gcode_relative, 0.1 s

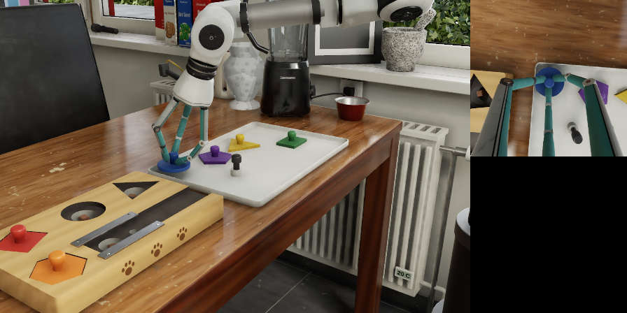R 673 -156 44, 36 5 -93, -36 -91 -19, 16, tips 0 -13 199, 13 8 199, -13 7 199. Base. Camera -46 581 430, 56 -75 -35, -80 -60 0

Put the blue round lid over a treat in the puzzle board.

G91 G1 X-2.2 Y13.2 Z14.2 A-0.1 B0.2 C0.9 S0.7
